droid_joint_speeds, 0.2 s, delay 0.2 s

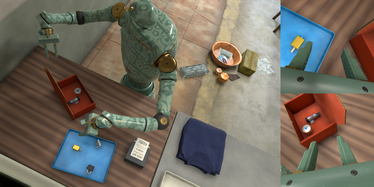R joints 59 43 -23 92 124 -104 -7, 579 -230 203, 25 71 -66, 94 -34 -1, 39. L joints 74 50 -61 93 92 -70 21, 641 238 124, 51 -37 -78, -58 -81 1, 59. Torso joints 261. Base. Camera 746 609 1226, -41 -30 -86, -80 58 18

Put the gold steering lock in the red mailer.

[0.00, 0.00, 0.00, 0.00, 0.00, 0.00, 0.00, 0.64, 0.00, -0.28, 0.19, -1.05, 0.58, -0.28, -1.25, 0.43, 0.000, 0.000, 0.000, 0.00]
